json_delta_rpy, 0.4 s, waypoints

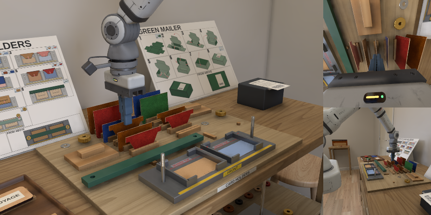R 645 103 896, 0 0 -100, 98 -21 0, 0. Base. Camera 101 644 1191, 59 -74 -33, -79 -62 -2

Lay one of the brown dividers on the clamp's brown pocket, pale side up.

{"arm": {"position": {"x": -7.2, "y": 0.8, "z": 56.3}, "rotation": {"roll": 0.0, "pitch": -0.1, "yaw": -6.3}}}
